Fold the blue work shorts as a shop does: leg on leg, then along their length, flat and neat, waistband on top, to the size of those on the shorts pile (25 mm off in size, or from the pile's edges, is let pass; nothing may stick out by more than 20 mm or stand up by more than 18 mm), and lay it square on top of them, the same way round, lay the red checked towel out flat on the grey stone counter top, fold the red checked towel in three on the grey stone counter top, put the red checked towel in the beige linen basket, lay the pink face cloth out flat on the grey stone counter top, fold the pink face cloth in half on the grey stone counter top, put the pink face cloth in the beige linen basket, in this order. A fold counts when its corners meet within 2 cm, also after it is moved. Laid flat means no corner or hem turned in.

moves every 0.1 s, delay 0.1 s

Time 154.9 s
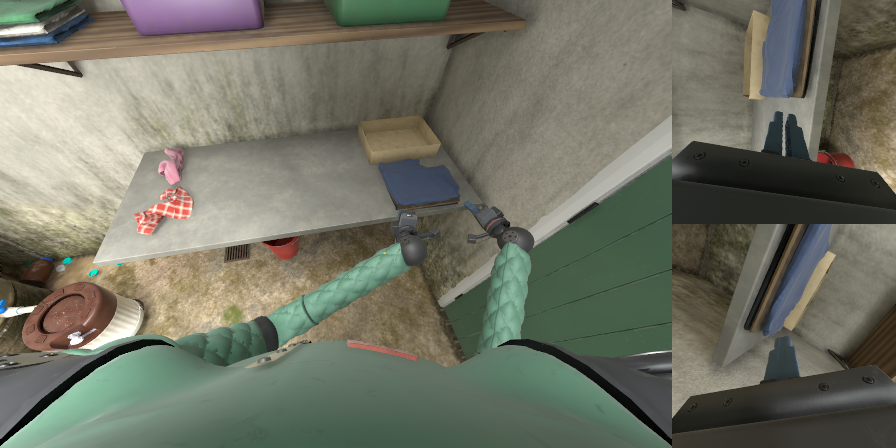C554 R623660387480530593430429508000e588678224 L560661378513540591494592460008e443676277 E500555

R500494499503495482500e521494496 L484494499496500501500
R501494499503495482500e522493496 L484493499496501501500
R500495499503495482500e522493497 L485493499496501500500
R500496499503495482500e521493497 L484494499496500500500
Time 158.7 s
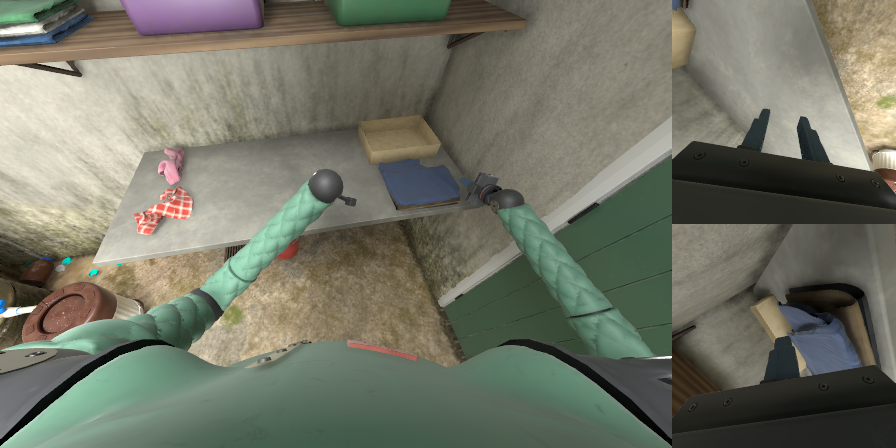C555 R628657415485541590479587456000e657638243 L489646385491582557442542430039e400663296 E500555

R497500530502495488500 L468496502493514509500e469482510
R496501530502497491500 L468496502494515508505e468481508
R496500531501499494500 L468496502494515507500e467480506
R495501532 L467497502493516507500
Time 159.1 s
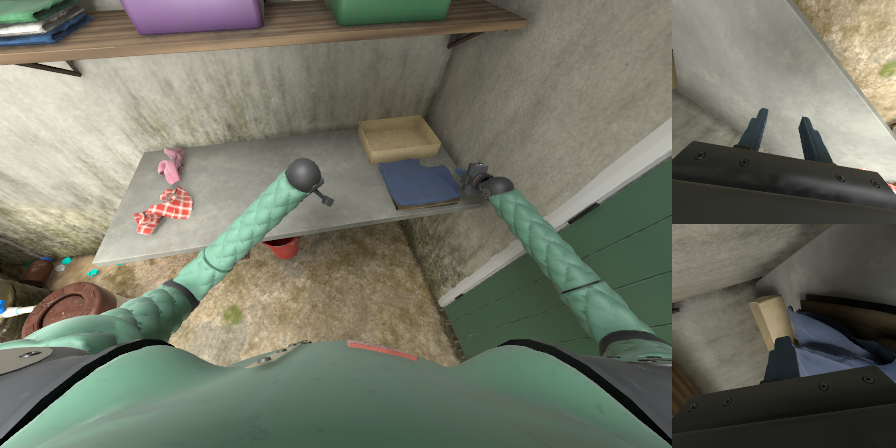C555 R628659432486542590502591458000e658635258 L473644387491587549420523444044e384655299 E500555

R496501532500500499500 L467497502494517507500
R496502531500500499500e484503535 L470497502494516507505
R495502530 L471497501494516507500
R495502528500500499500 L473498501494516506500
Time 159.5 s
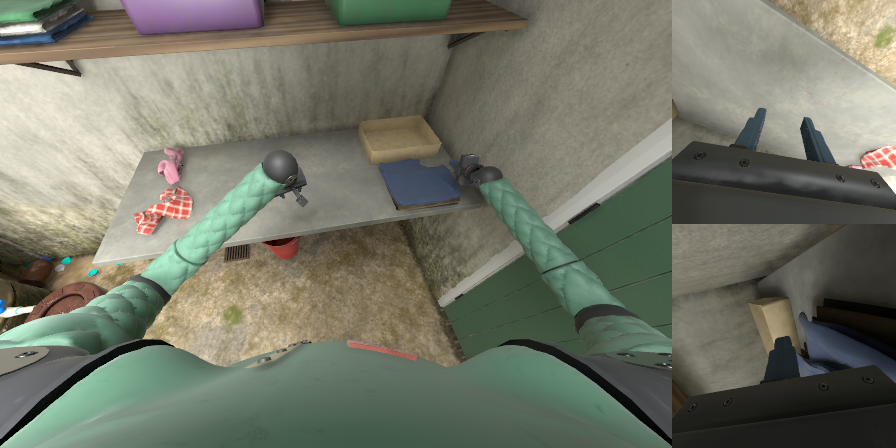C555 R627660446487542590505591458000e654636271 L460644388492590543407509465049e369646300 E500555

R495501523 L479498500495513505500
R496500516 L485498499497509504500
R498499507 L492499499498504502500
R499498501
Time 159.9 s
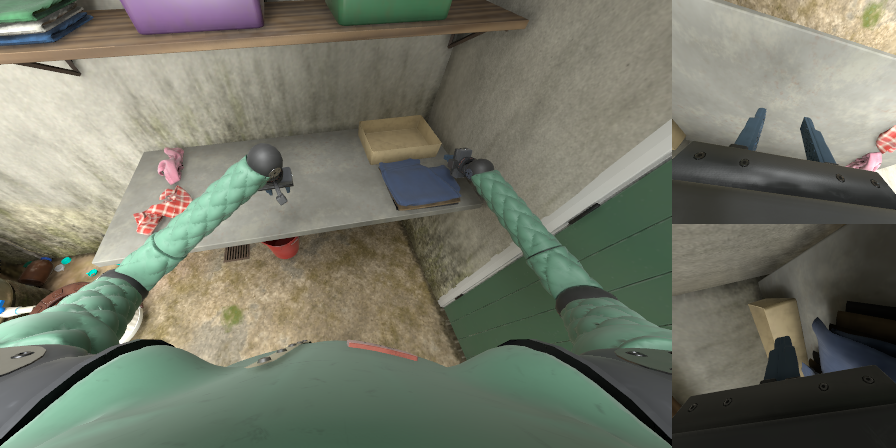C555 R626662457487542590506591458000e650636281 L451643389493592538401499483049e360639299 E500555

L500498499500500500500
hold
R498496498 L499499499
R494489497500502501500
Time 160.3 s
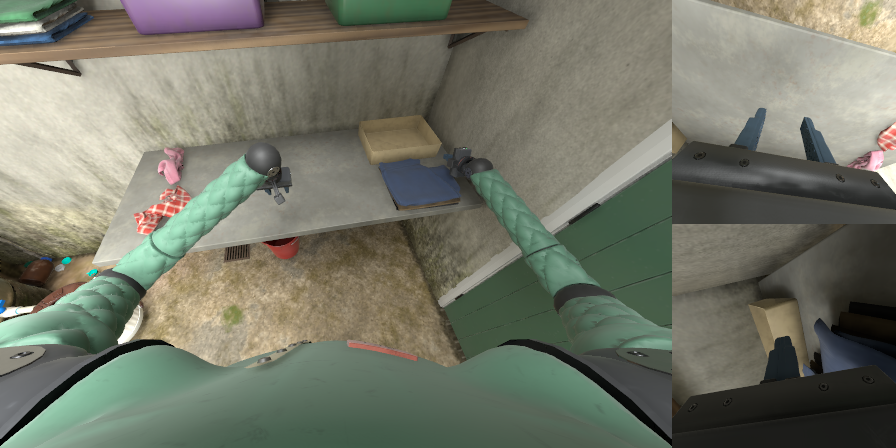C555 R626662457488542590505591458000e649636282 L450643389493593537401499484049e359638300 E500555

R489480495499504504500
R480470491497507507500e480517503
R476464487496509509510e475521503
R474472485496510510506e471523503
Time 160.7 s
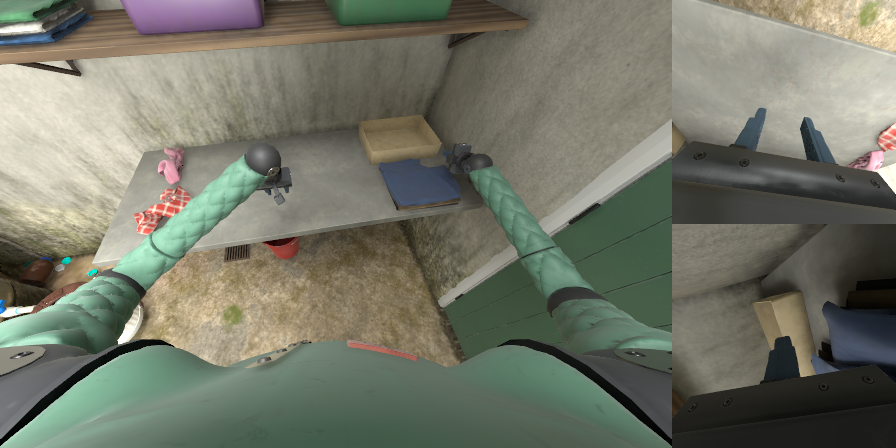C555 R622656456490543590500590457000e645640281 L450643389493593537401499484049e359638299 E500555

R474480484496511512508
R475487482495512513500
R476489480495512512505
R475489479495512512500
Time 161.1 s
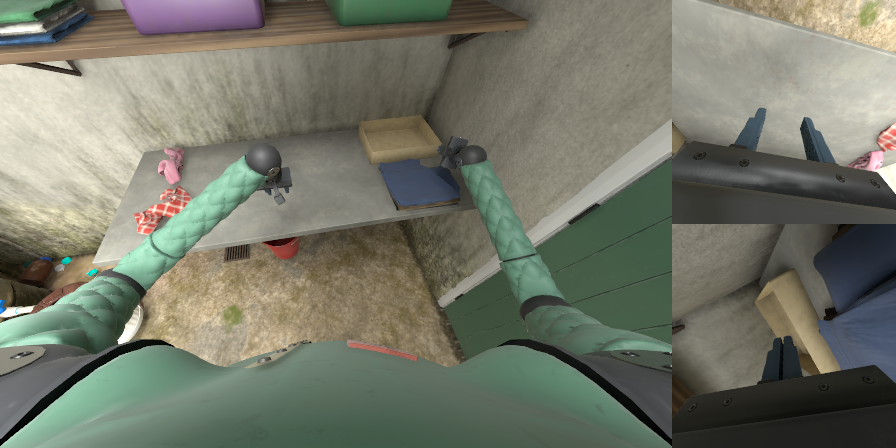C555 R610646449497548587474584453006e634650280 L450643389493593537401499484049e359638300 E500555

R474491477495512512500
R474492475495512512500
R474492474495512512505e462521500
R474494474495511512500e461519500
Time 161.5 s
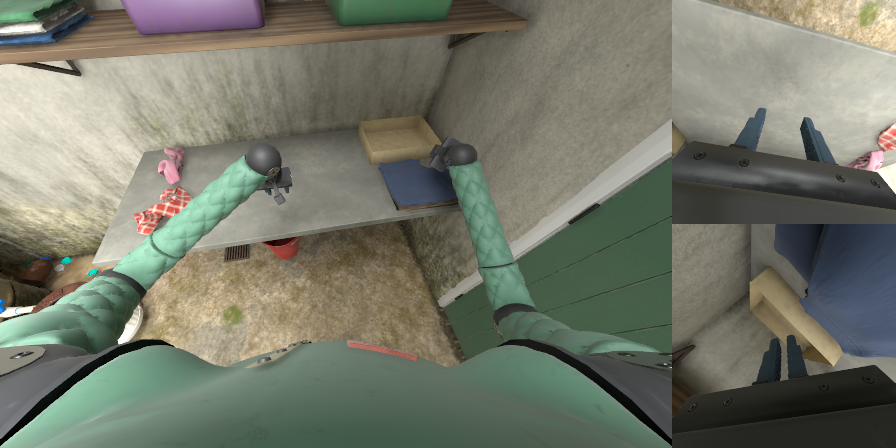C555 R601643440502554584454575453010e620660278 L450643389493593537401499484049e360638300 E500555

R473495473495512513504
R473495474495512513500
R474496474495512512504
R474498474495511512500
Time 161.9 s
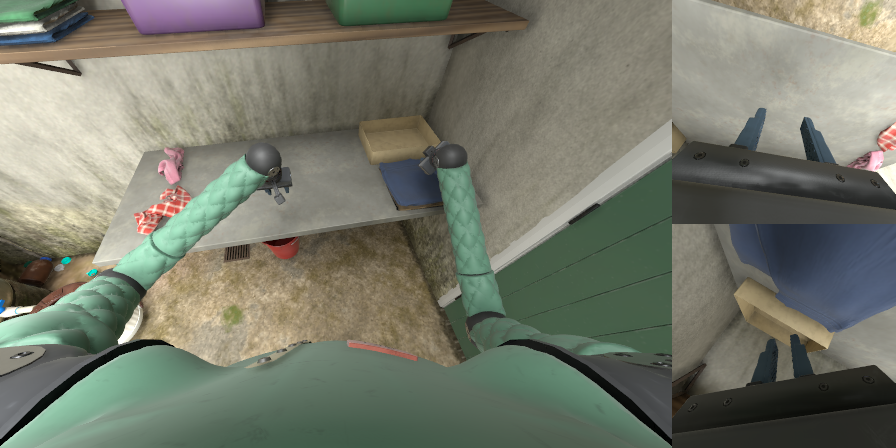C555 R588640428506561579430559459019e604668276 L451643389493593537401499484049e360638300 E500555

R473499474495512513505
R473499474495512513500
R473499473494512512505
R474499473494512512500
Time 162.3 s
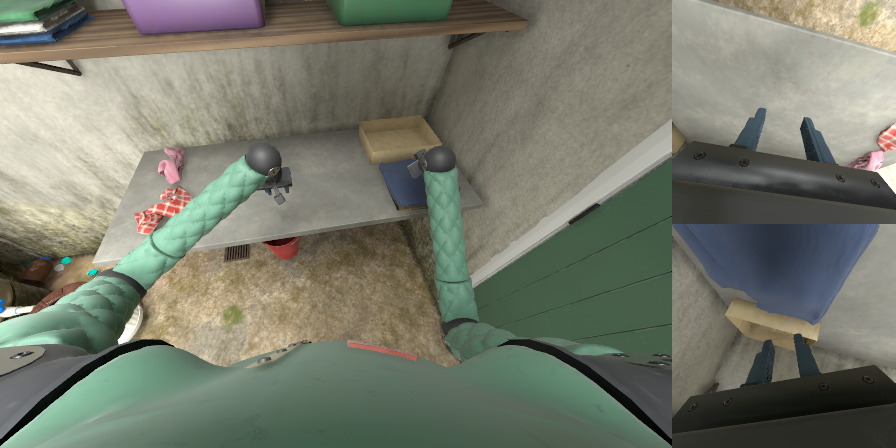C555 R576640417507568573414541470028e587673274 L451643389493593537401499484049e360638300 E500555

R473499473495512513505
R474499474495511513500e454506495
R475499474495511512505
R474500472494512512500
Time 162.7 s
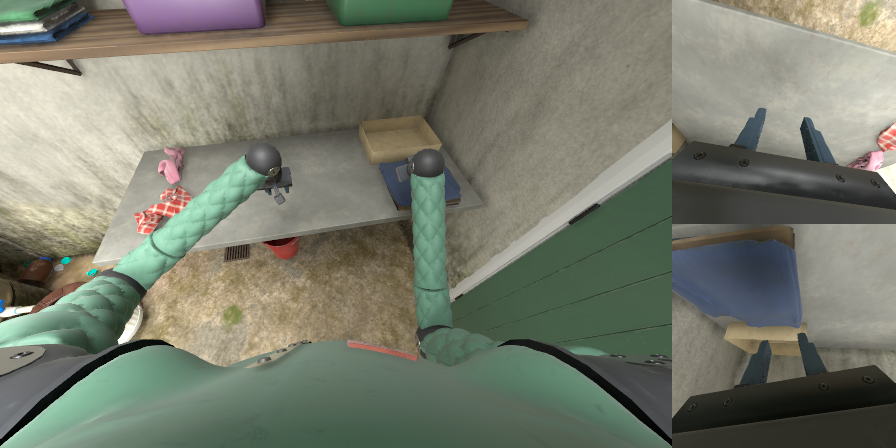C555 R564640406505575566404522484038e569677271 L451643389493593537401499484049e360638300 E500555

R475500473495512512500
R480499479496509510500
R487499485497506507500
R494499491498504504500
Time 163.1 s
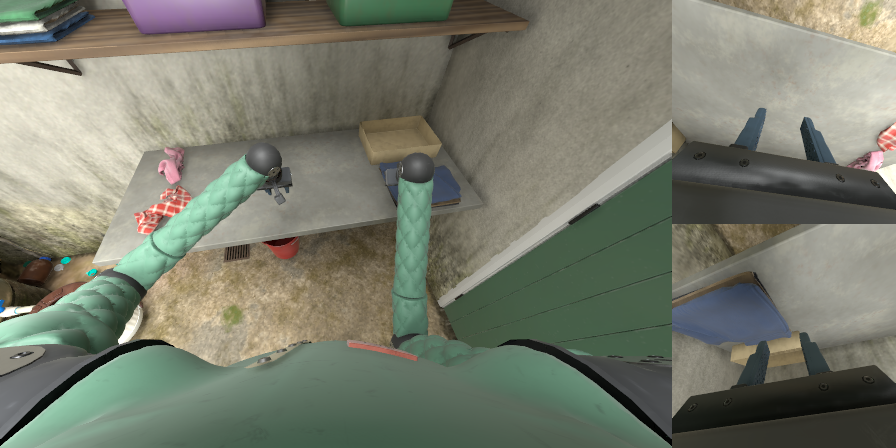C555 R554640396503580561400504499043e552678267 L451644389493593537401499484049e361638300 E500555

R499500497499501501503
R501499499500500500500
R501499499
hold
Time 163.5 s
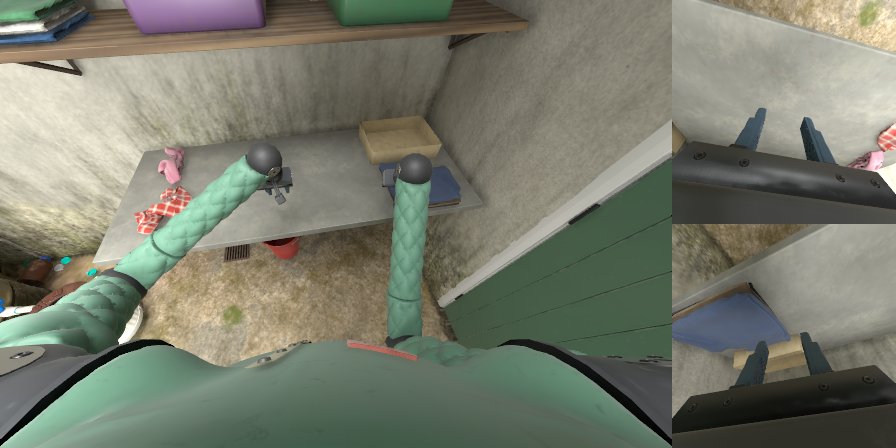C555 R552640394502581559400501502046e548678266 L451644390493593537401499484049e361638300 E500555

hold
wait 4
R502499499
R503499499
R503499499
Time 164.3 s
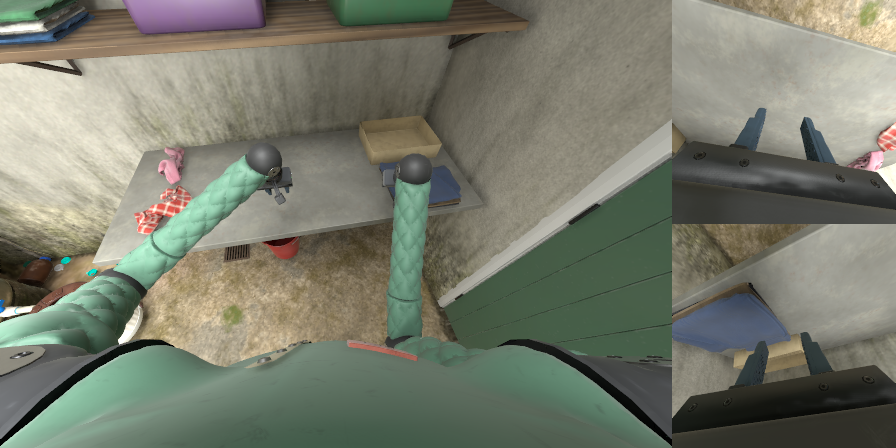C555 R552640394502581559400501502046e548678266 L451644390493593537401499484049e361638300 E500555

hold
hold
hold
B500502501
B502508502
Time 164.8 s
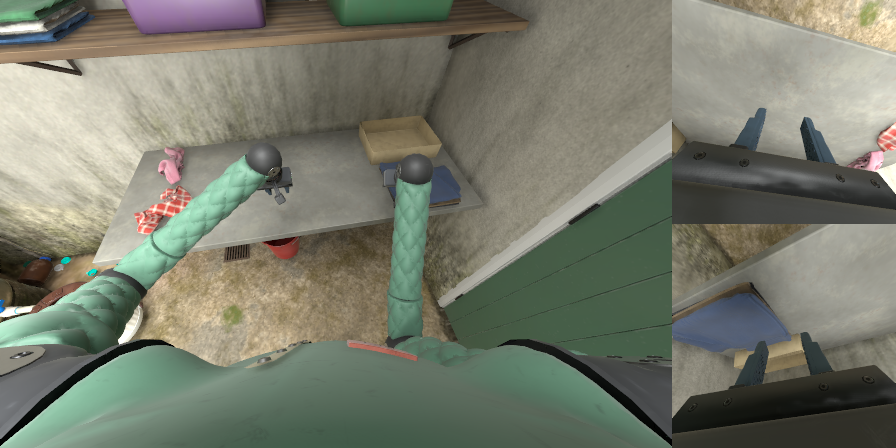C555 R552640394502581559400501502046e549678266 L451643390493593537401499484049e361638300 E500555

B504515505
B506522507
B507529509
B509535511
